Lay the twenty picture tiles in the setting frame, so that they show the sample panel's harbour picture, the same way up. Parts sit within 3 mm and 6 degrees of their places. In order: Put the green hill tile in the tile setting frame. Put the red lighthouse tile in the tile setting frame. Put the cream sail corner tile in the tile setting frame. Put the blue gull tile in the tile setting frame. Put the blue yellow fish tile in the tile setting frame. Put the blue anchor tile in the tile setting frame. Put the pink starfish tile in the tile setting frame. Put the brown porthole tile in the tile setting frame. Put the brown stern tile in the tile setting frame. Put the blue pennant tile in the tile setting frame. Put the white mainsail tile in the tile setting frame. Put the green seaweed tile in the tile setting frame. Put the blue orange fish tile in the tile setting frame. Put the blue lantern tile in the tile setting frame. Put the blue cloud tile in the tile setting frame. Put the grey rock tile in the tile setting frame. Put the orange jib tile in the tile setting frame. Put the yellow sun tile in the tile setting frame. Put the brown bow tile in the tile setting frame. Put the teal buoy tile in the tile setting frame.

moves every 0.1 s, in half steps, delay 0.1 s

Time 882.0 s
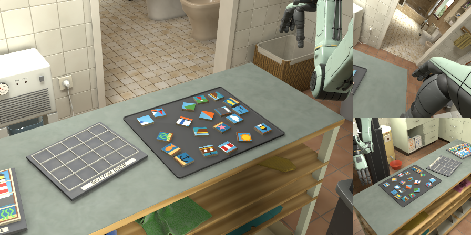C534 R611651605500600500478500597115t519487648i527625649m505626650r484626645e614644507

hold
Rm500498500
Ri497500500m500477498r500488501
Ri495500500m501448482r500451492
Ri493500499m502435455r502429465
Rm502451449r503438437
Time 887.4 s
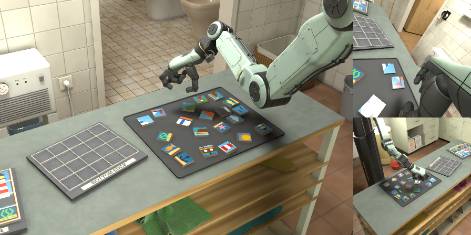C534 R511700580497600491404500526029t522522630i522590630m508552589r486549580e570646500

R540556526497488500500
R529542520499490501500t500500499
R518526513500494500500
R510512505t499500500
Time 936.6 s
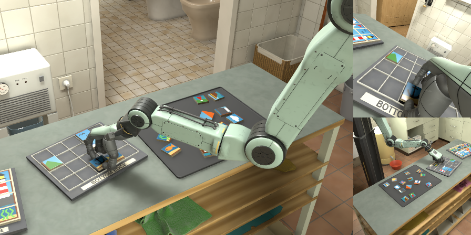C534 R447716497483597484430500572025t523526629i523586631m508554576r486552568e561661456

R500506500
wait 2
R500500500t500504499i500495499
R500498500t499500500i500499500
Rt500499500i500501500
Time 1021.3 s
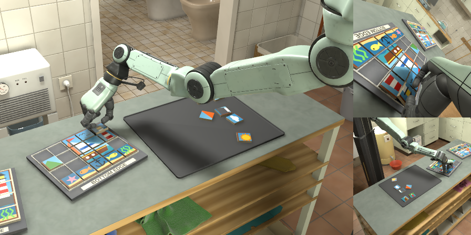C534 R439714544490599510428500430010t523536627i524576628m508554576r486551568e525645505

Rt499497501
R500498500
R500500500t500498500i499503501
R500500500499508499500t500494501i499507501
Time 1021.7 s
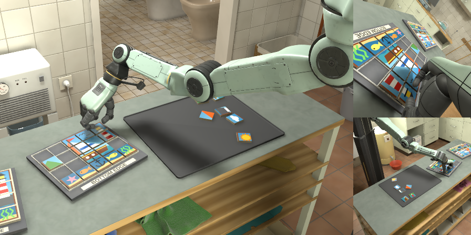C534 R439713544490599510429500430016t522532628i523581630m508553589r486548579e525645505

R500500500499518499500t500491502i499509500
R499498499499528499500t500493501
R499498499497534497500t500496499
R497496500497538497500
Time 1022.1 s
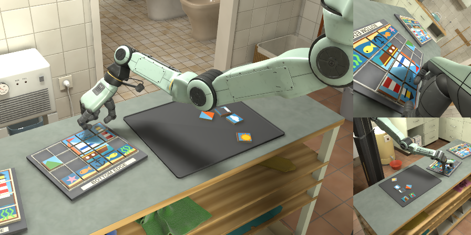C534 R439713544493599510418500443029t522523630i522589630m508553589r486548580e527650502

R497496500496538498500
R497498500496536498500
R499498501496536498500
R499496501497538500500
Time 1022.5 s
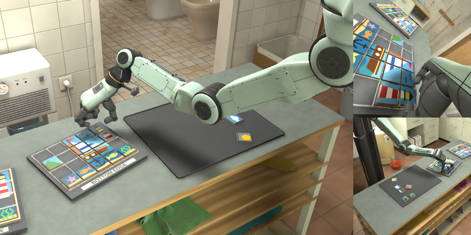C534 R439713544498600508405500468029t522523628i522590630m508553589r486548580e531658497

R499496501497538500500
R497496500496536498500
R497498500496536498500
R499496501497536500500
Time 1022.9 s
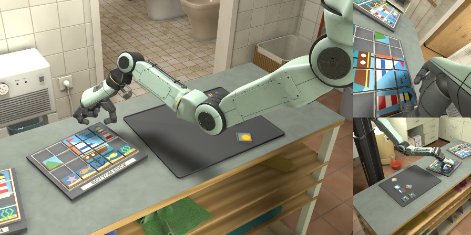C534 R438712544500600505400500497029t522523628i522590630m508553589r486548580e533663492

R500496500497536500500
R500496500497538500500
R499498501497538500500
R499498501496536501500
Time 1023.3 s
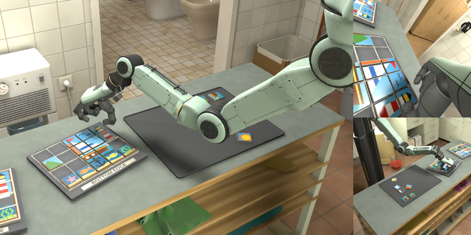C534 R438711544501600502403501526029t522523628i522590630m508553589r486548580e535667488

R499496501496536501500
R499496499496536501500
R499496499497538500500
R500498500499538501500
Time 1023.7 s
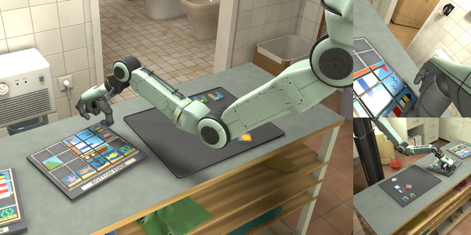C534 R438710544500600498414501552029t522523628i522590630m508553589r486548580e535669485

R499496501497534503500
R500498500497528503500
R500498500499522501500
R500500500500512500500
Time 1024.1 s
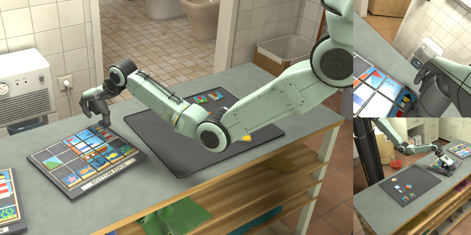C534 R438710544497600496430501571029t522523628i522590630m508553589r486548580e534670482

hold
hold
R504514496490502498500
R509528492482504498500
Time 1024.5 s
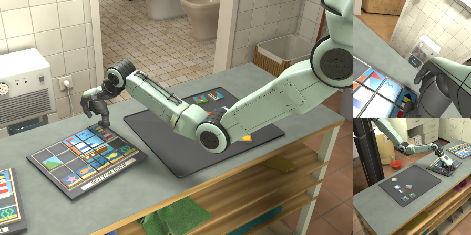C534 R438710544497600495432502573029t522523628i522590630m508553589r486548580e534670481

R506526495486502499500
R501518499
hold
hold
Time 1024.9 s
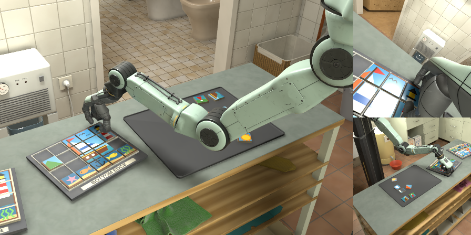C534 R439715543498599487433509574029t522523628i522590630m508553589r486548580e534669483

hold
hold
R514488503500510500500
R531478507501518501500
R552478509501526501500
